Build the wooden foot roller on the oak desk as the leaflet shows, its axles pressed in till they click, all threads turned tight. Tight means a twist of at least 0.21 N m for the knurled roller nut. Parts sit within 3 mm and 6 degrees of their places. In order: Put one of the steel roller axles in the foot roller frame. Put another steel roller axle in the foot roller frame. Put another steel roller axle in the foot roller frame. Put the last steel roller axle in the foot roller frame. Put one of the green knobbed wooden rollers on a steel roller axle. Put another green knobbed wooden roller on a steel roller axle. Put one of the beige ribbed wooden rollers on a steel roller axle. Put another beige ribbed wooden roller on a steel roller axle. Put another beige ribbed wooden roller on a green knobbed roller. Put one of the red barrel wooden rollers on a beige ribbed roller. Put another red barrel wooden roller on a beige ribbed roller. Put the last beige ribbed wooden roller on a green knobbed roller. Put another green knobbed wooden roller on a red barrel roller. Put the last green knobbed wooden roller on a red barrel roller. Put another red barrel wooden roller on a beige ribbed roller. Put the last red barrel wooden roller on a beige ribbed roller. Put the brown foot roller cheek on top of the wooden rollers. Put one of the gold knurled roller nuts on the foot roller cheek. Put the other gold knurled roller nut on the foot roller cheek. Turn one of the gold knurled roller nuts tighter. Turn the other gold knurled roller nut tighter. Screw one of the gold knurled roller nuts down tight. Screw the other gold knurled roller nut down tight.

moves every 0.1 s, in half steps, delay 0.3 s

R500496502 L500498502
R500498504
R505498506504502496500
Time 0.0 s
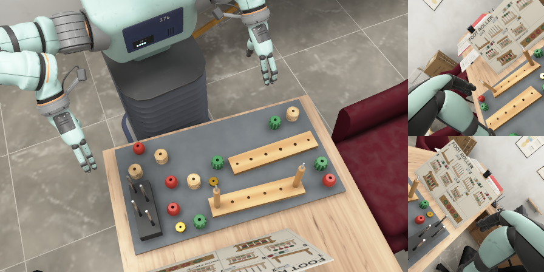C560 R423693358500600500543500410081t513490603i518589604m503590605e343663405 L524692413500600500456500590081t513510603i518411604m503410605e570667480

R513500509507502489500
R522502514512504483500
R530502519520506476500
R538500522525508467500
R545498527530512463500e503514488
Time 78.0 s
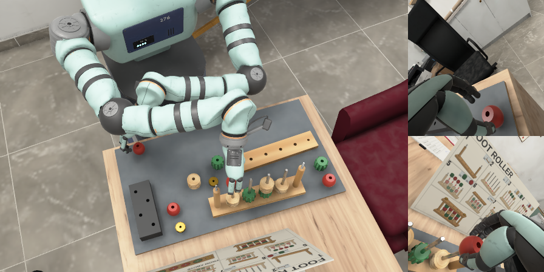C560 R508729352497600499490499401030t513518605i518560605m503562606e437697384 L436753397500600500572500570046t513490604i518431606m503431605e521726432

R498564502t500504500i500498500m500498500 L500516502t500489500i500511500m500512500
R498544502t500499500i500501500m500501500 L500506502t500498499i500502499m500499500
R498522502t500499500i500501500m500501500 Lt500493498i499504498m501499499
R498504502t500499500i500502500m500502500 Lt501487497i499507498m501501499
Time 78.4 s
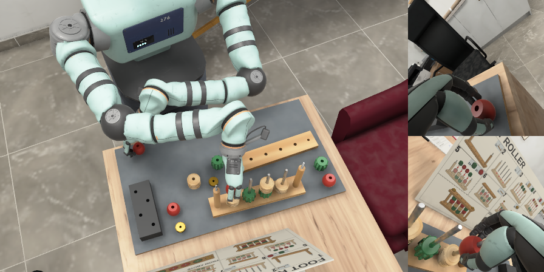C560 R507743353497600499490499401030t512518605i518560605m503562606e436705384 L436762397500600499572500570032t513483605i518438606m503438605e522732435

Rt500498500i500502500m500502500 Lm501503499
Rt500494500i500505500m500505500 Lt501487498i499509499m500505499
Ri500506500m500505499 Li499510498
L514486497500498500500
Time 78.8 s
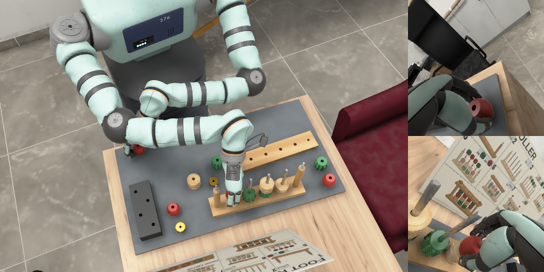C560 R507749352497600499490499401035t512516605i518562605m503564606e436708384 L436762397500600499572501570031t513482604i518439605m503437605e522732435

Ri499503500 L531470491500494498500
L556460480500490500500
L580458474500486500500
R498478502 L591458470500482500500
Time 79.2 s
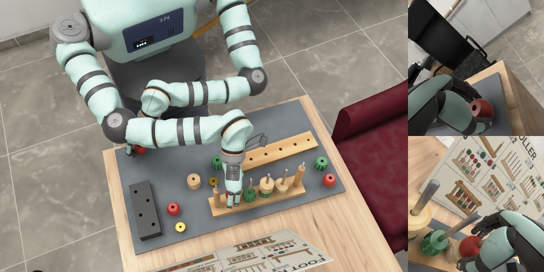C560 R507749352497600499490499401045t512510605i518568605m503569605e436708384 L438761396500600499571500571031t513482605i518439605m503438605e523732435

R496452500 L593458468500480500500
R489426495 L591460468500482498500e554478520
R483406490 L591460468500482498500
R472404481500498500500 L593460468500482498500
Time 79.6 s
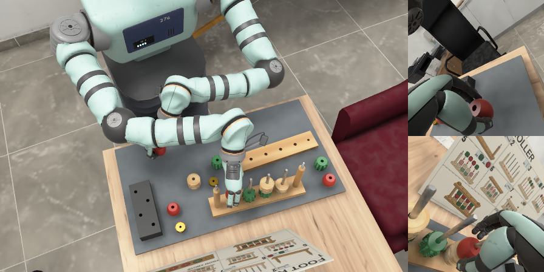C560 R507746352497600499490499401046t512510605i518569605m503569605e436708384 L456752390500600499562501579031t513482605i518439605m503438605e535726437

R459414470 L593458468500482500500
R441446458500496500500 L591460468500482500500
R426482447500494500500 L591460466500482498500
R419518454500494500500 L591460466500482498500
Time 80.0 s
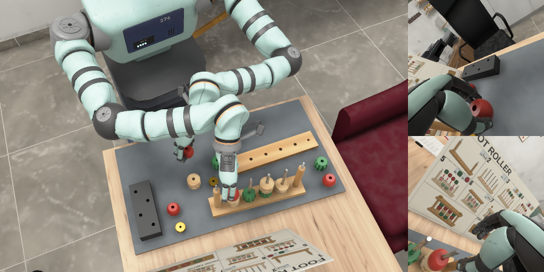C560 R503727348497600499491499400046t512510605i518569605m503569605e433699381 L477743383500600499550501586031t513482605i518439605m503438605e547720442

R418546468502492500500 L591458466500482498500
R429562497502490498500 L591458468500482500500
R443572528500490498500 L593458468500480500500
R464568558500492500500 L593460468500480498500
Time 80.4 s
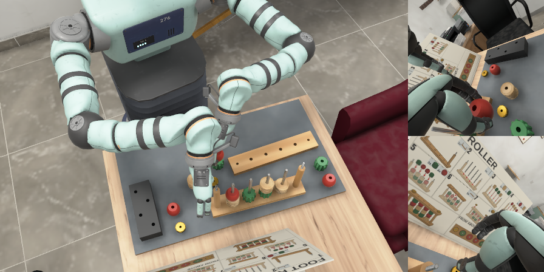C560 R487727338498600499495499400046t512510605i518569605m503569605e419698375 L499735375500600499538500593031t513482605i518439605m503438605e556713448

R484560580502494500500 L591460470500482498500
R502552592502494500500 L593460470498482498500
R512544597502494500500 L591460468498482498500
R515536589502496500500 L574466474500486500500
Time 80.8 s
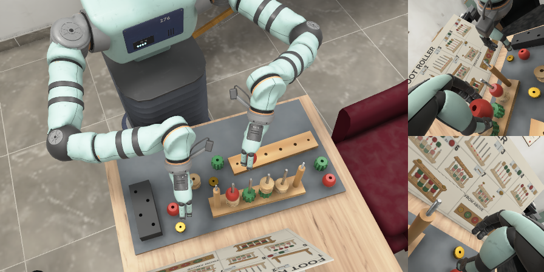C560 R476742345499600499502499400046t512510605i518569605m503569605e402709373 L520726368500600500524500597031t513482605i518439605m503438605e560707451

R516526577502496500500 L552474482500490500500
R511514549 L529484491498492498500
hold
hold
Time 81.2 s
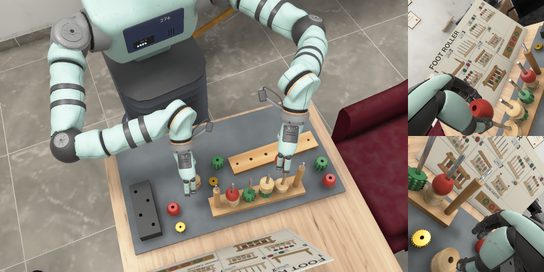C560 R478752365500600500506500400046t512510605i518569605m503569605e402714374 L538719362500600500513500599031t513482605i518439605m503438605e561701451

R498496502
hold
hold
hold
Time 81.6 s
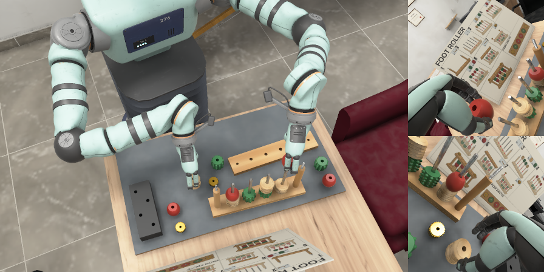C560 R479753369500600500507500400046t512510605i518569605m503569605e405714375 L540718361500600499510501599031t513482605i518439605m503438605e561700451

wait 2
L499516506502500502500
L499534508502500504500
L500534504
L498528502
L496522502
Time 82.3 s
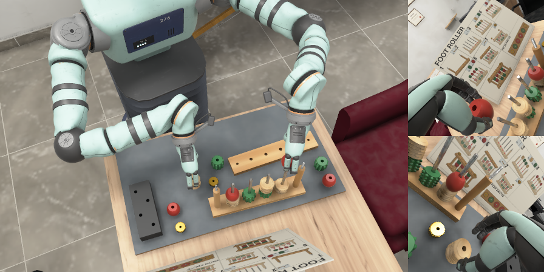C560 R479753369500600500507500400046t512510605i518569605m503569605e405714375 L540720361500600500510500599031t513482605i518439605m503438605e561701451

L498516502
L498508502
L498502502502500500500
hold
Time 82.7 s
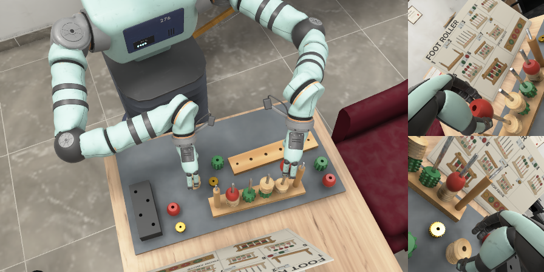C560 R479753369500600500507500400046t512510605i518569605m503569605e405714375 L540727362499600500510500599031t513482605i518439605m503438605e562705453

hold
R500518502 L498516504
R502538504t500503500i500497500m500497500 L498540502e494534503
R500538504t500509500i500492500m500492500 L500564500
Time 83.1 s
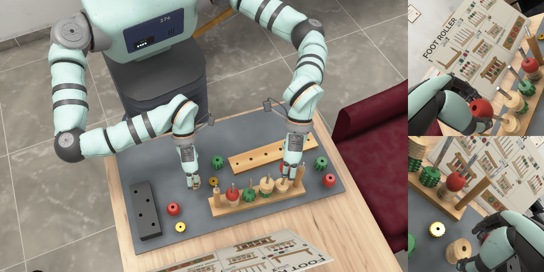C560 R479753369500600500507500400046t512510605i518569605m503569605e405714375 L540729362499600501510499599031t513482605i518439605m503438605e561706453

R498530502t500512500i500488500m500488500 L500576502498500500500t501490498i500506499m500503499
R498518502t500512500i500489500m500488500 L498564502t500497500i500502500m500501500
R498504502t501503499i500498500m501500500 L498544502t500501500i500499500m500499500
Rt501509498i500497499m501500499 L498522502t500501500i500499500m500499500
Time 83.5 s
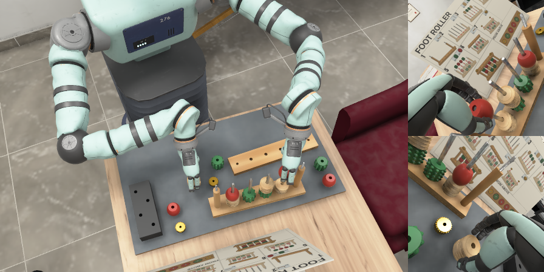C560 R480760369500600500507500400040t512513605i517565605m503566605e405719376 L541738362499600501510499599031t513482605i518439605m503438605e561712453

Rt501514496i500494498m501498498 Lt500502500i500498500m500498500
Ri500493498m500496498 L498498502t500502500i500498500m500497500
Rt500514497i499490498m500493499 Lt500506500i500495500m500494500
R500496500m500493499 L498494502i500495500m500496500
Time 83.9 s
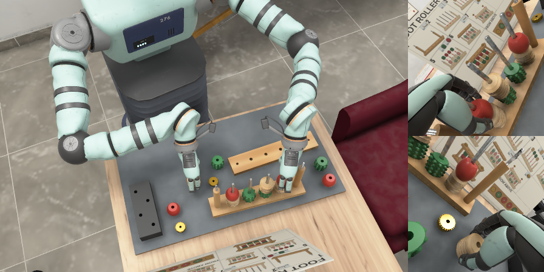C560 R480762369500600500507500400032t513517605i518561606m503562606e404720376 L541749362499600500510500599034t513484605i518438606m503437605e560718455

R506482499 L500474502m501498500
R516462496498502500500 L502452502500502500500
R527438493498504500500 L509426507500506500500
R535420490500504500500e542460498 L518408514500510500500
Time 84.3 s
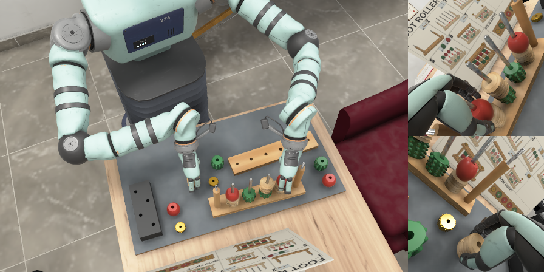C560 R480762369500600500507500400030t513518605i518560605m503561605e405720376 L541749362499600500510500599043t513488605i518433606m503432605e560718455

R539412488500506498500 L530410521500514500500
R541412488500506498500 L541422528500520500500
R541412488500506500500 L554444537500528498500
R543414487500506500500 L564468540500532498500
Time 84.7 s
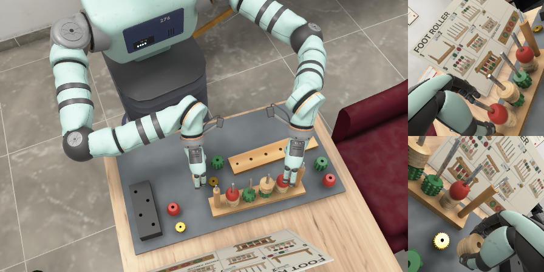C560 R486750367500600500505500400030t512518605i518560605m503561606e411713375 L543734363499600500514500599046t513490605i518432606m504432605e562710455

R550432483500506500500 L558504536500528500500
R562452477498508498500 L547538531500522500500
R574468474498510498500 L539564526500520500500
R580482474500510498500 L537582522500518498500
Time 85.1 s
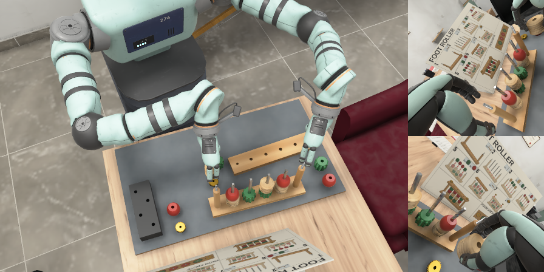C560 R495732364500600500500500400030t512518605i518560605m503561606e422699377 L555722370500600500534500594046t513490605i518432606m504432605e566704459

R564494477498508498500 L535590523500518498500
R543500486498506498500 L533586523500518498500
R519500492 L524566520500514498500
R502498498 L516546514500510500500
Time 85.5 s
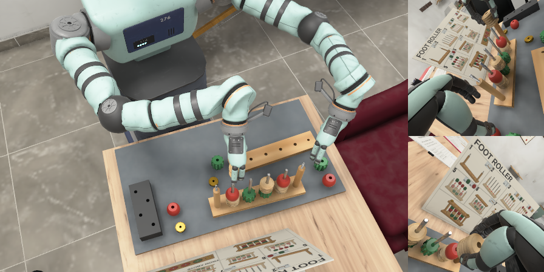C560 R512724358500600501493501400030t512518605i518560605m503561606e440694385 L565736376499600500549500587046t513490605i518432606m504432605e568712465

L507524507
hold
R496498502498500500500
hold
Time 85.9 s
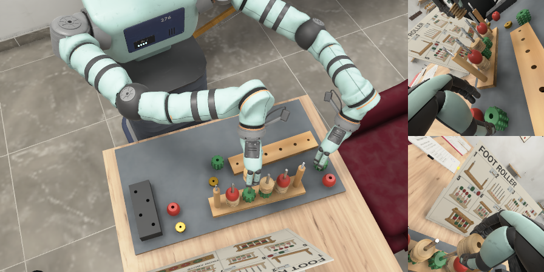C560 R519725356500600501490501401030t512518605i518560605m503561606e447693391 L572752380499600500558501581046t513490605i518432606m504432605e567719467

hold
hold
R494496503
R492496503 L496494500
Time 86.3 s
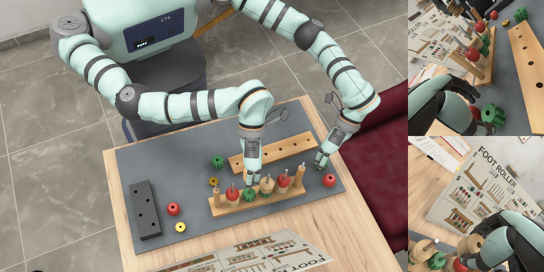C560 R519725355500600500490500401030t512518605i518560605m503561606e447693391 L572753381499600500559500581046t513490605i518432606m504432605e567720467

hold
hold
R498500502
R502504502
R502504502
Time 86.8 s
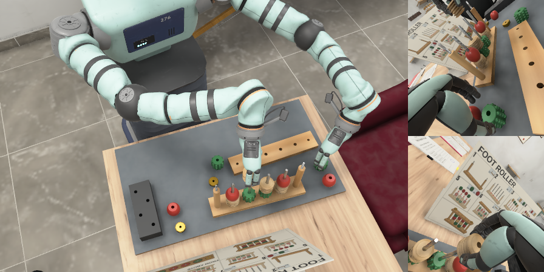C560 R518725355500600500490500400030t512518605i518560605m503561606e447693391 L572753380500600500558500581046t513490605i518432606m504432605e567720467

R498506504
R496512504
R494514503
R494508503
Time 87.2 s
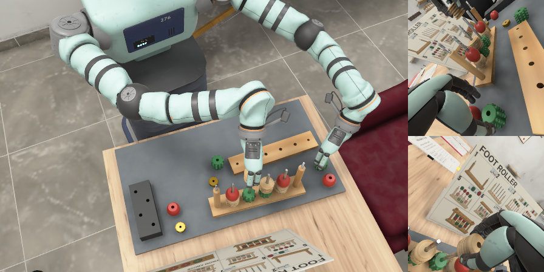C560 R519726355500600500490500401030t512518605i518560605m503561606e448694392 L572753380500600500558500581046t513490605i518432606m504432605e567720467

hold
hold
R496496502
R496500502 L496500502
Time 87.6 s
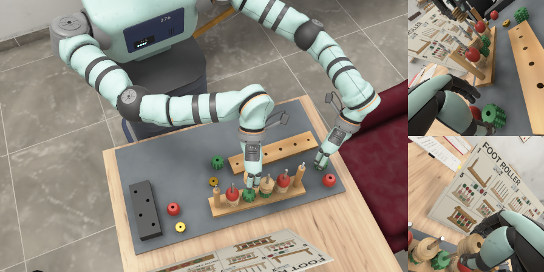C560 R519729355500600500490500401030t512518605i518560605m503561606e447695391 L572753380500600500558500581046t513490605i518432606m504432605e567720467

R496516502 L496518502
R494538503502500502500 L498534502502500498500t500497500i500503500m500503500
R494562503 L498536502t500491500i500508500m500509500
R496576500t501511498i500494499m500495499 L498532502t500487500i500512500m500512500
R496564502t500504500i500498500m500498500 L496516502t500488500i500511500m500511500
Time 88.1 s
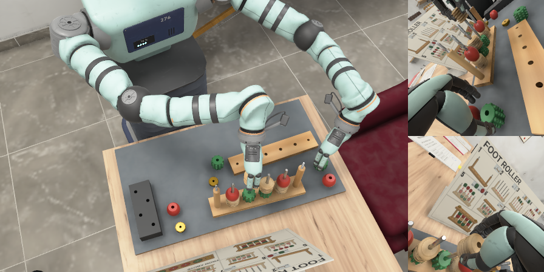C560 R519731356500600500490500401030t512518605i518560605m503561606e447696391 L572755380500600500558500581046t513490605i518432606m504432605e566721467

R494544503t500499500i500501500m500501500 L496502502t500496499i500502499m500501499
R494522503t500499500i500501500m500501500 Lt501491497i499504498m500501498
R496504502t500498500i500502500m500502500 L498500502t502486496i499507498m500503498
Rt500498500i500502500m500502500
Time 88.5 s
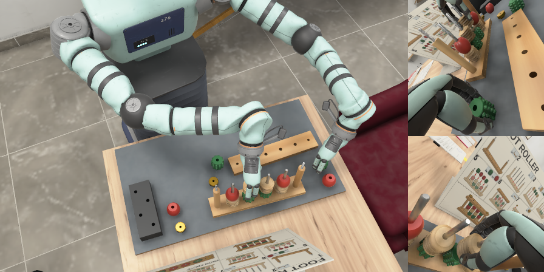C560 R519746355499600501490500401031t512517605i518560606m503562606e447704392 L572762380500600501558499581031t512484605i518440606m504440606e565724467

Rt500495500i500506500m500505500 Lt501486497i500509498m500505499
Rt500494500i500507500m500505500
R496478502m501504499 L492484499500498500500
R494452505i500502499 L485462495500494500500
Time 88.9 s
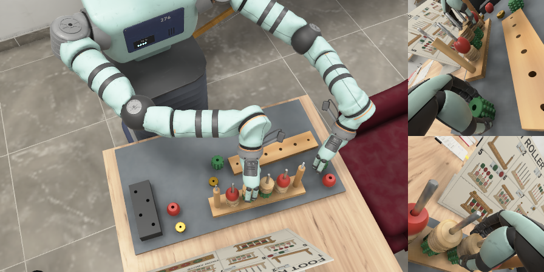C560 R519749356499600501490500401035t512515605i518562606m503564606e447706392 L572762381500600501558499581031t513482604i518439605m503439605e565724467

R491426509500496500500 L477436490500490500500
R486406516500492500500t501500500 L468416485500488500500
R478410522500490500500 L464406484500486500500
R475434529500486500500 L464404484500484500500
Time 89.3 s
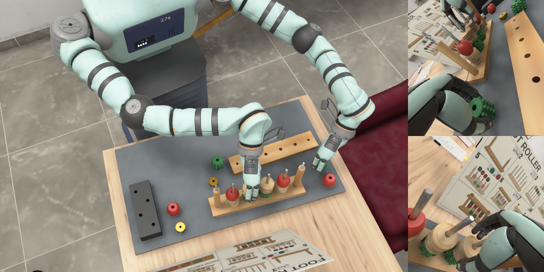C560 R519745356499600501490501401046t512510605i518569606m504569605e447704391 L571759380500600501557499582030t513482604i518440605m503439605e566723467

R468478540500480500500 L466404483498484500500
R459522551500474500500 L466404483500484500500
R454554557500470500500 L458412478500482500500
R450570560502470500500 L447424473500478500500
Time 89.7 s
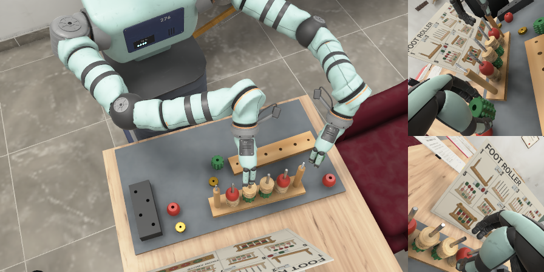C560 R515727360499600500498500400047t513510605i518569605m504569605e442698387 L564740376500600501547499588030t513482604i518440605m503439605e567714465

R450578561502470500500 L438448466498472500500
R452578561502468500500 L432472463498468500500
R459566553502472502500 L436488466500470500500
R468548540502480502500 L449494473500476500500
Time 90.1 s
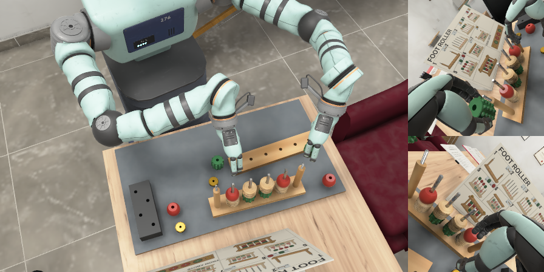C560 R506737371500600499520499402047t513510605i518569605m504569605e429707380 L555721371500600501534499594030t513482604i518440605m503439605e566704459

R480528524502488500500 L468496485498486500500
hold
R498500504
hold
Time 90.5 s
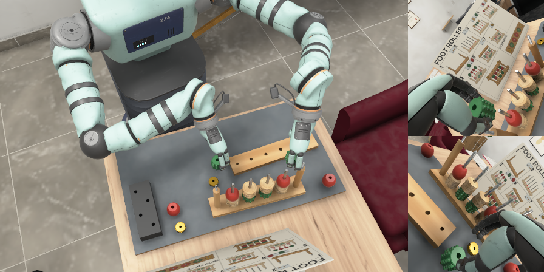C560 R497752382500600499540499408047t513510605i518569605m504569605e418719379 L542718363500600501512499599030t513482604i518440605m503439605e561700452

hold
R498496502
hold
L498498502
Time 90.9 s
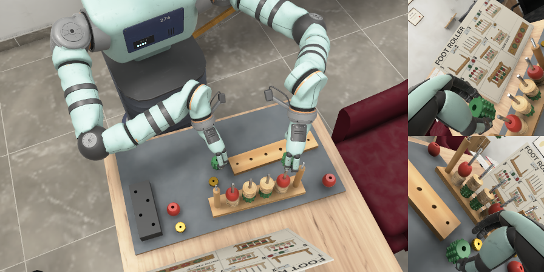C560 R496753383500600500541500409047t513510605i518569605m504569605e417720379 L541718362500600500510500599030t513482604i518440605m503439605e561700452

hold
hold
L498516500
L496534500500500498500
L496534500
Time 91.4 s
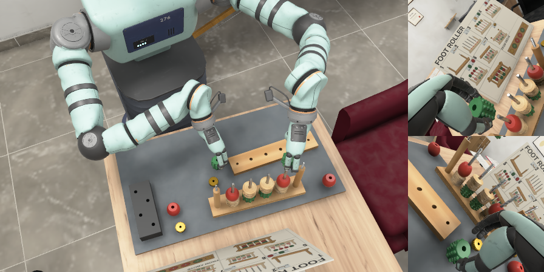C560 R496753383500600500541500409047t513510605i518569605m504569605e417720379 L541718362500600500510500599030t513482604i518440605m503439605e561700452

L498526502
L498522502
L498518502
L498508502
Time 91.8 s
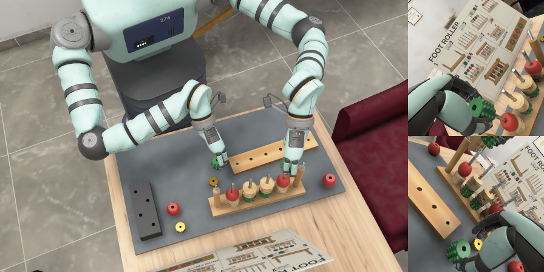C560 R496753383500600500541500409047t513510605i518569605m504569605e417720379 L541725362501600500510500599030t513482604i518440605m503439605e561704452

hold
hold
R500518502 L498520502
R500538504498500502500t500503499i500497500m500497500 L498544502498500500500t500490498i499507499m501504499
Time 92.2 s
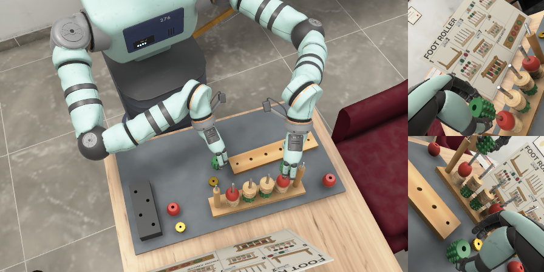C560 R496753383500600500541500409047t513510605i518569605m504569605e417720379 L541729362501600500510500599030t513482604i518440605m503439605e561706453

R500538504t500508499i500491500m500492500 L498550500t500497500i500502500m500501500
R500530502t500512499i500488500m500488500 L498544500t500501500i500499500m500499500
R498518500t500511500i500489500m500488500 L498524502t500501500i500499500m500499500
Rt500501500i500501500m500501500 Lt500501500i500498500m500498500
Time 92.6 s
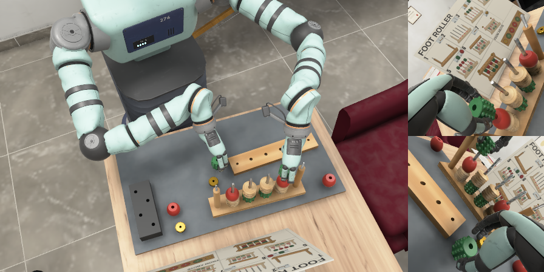C560 R497759384499600500541500409043t513511604i518567605m504567605e417723380 L541735362501600499510501599031t513482604i518439605m503439605e562709454

R496500502t500506499i499500500m500501499 Lt500502500i500498500m500497500
Rt500512497i499496498m500499498 Lt500505500i500494500m500494500
Ri499494499m500497499 Lt500505500
Rt500513497i500491498m500493498 Li499496500
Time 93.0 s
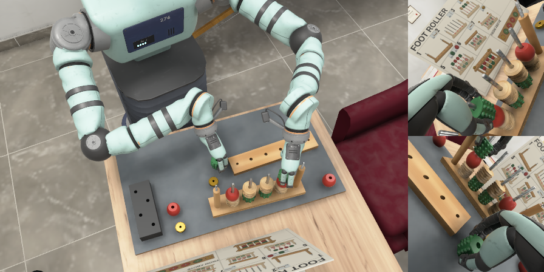C560 R497762384499600499541500409032t513516605i518560605m504562606e417726381 L541740362501600499510501599035t513484604i519437605m503437605e561713455

Rt500512498m500493499
hold
hold
R500498500
hold
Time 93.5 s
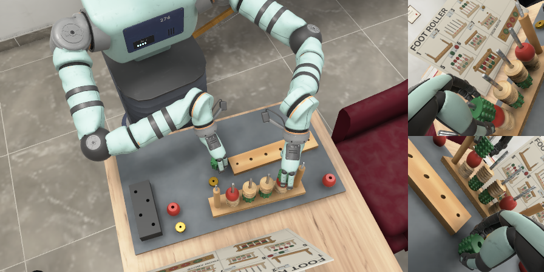C560 R497763384499600499541500409030t513518604i518559605m503562605e417726381 L541740361501600499510501599045t512489604i518432606m503432605e561713455

hold
R503478492500506498500 L498474502
R506456479500512498500 L502450502
R508436465500518500500 L510446503500504498500
R511420455500524500500 L523458506500508500500
R515412450500526500500 L549488511500514500500
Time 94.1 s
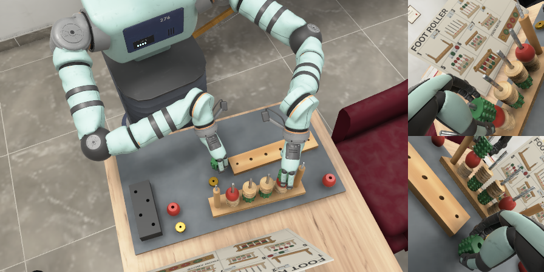C560 R497761383500600500540500408030t513518604i518559605m503561605e417725381 L541738362501600499510501599045t512489604i518432606m503432605e561712454

R515412448500526500500 L574522514500522500500
R515412448498526500500 L582546514500524500500
R515414448498526500500 L580562512500522500500
R513426450500526500500 L576566514500522500500
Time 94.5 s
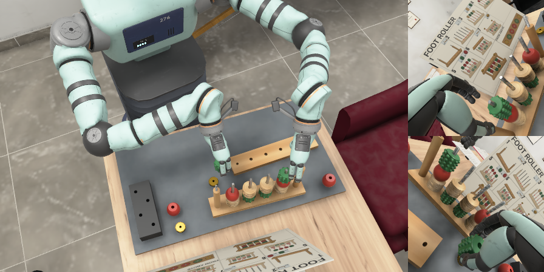C560 R500745373500600500524500403030t513518604i518559605m503561605e423714379 L547731363501600499517501599045t512489604i518432606m503432605e563708455

R511442453500524498500 L572564513500522498500
R510470457498522498500 L557552510502518498500
R506496463498520500500 L537534508502512498500
R502504480 L519514506500506498500
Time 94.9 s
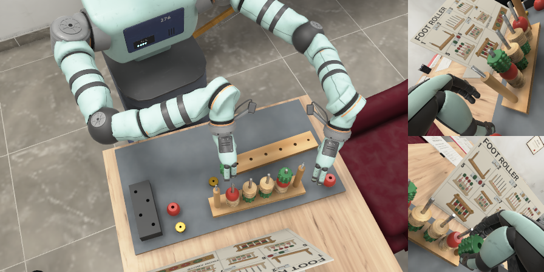C560 R505728361499600501503501400030t513518604i518559605m503561605e430699380 L566744365500600499534501594045t512489604i518432606m503432605e563714458

hold
L496494502
R494496503
hold
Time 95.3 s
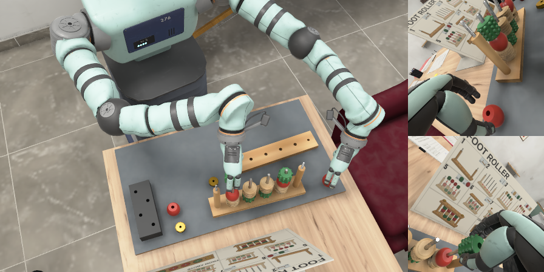C560 R507725353499600501490501401030t513518604i518559605m503561605e436696383 L576753367500600500544500590045t512489604i518432606m503432605e561715455

hold
R502500500500502504500
R504504500501502506500
R502504502500500504500
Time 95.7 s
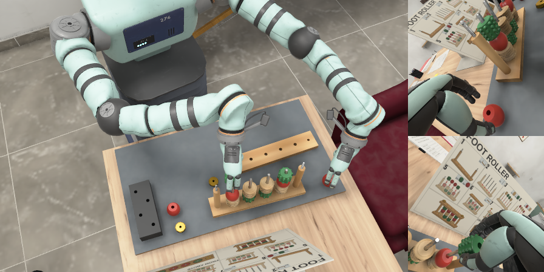C560 R507725353499600500490500400030t513518604i518559605m503561605e436696383 L576753367500600500544500590045t512489604i518432606m503432605e561715454

R498506502
R496510502
R496514502
R496508502
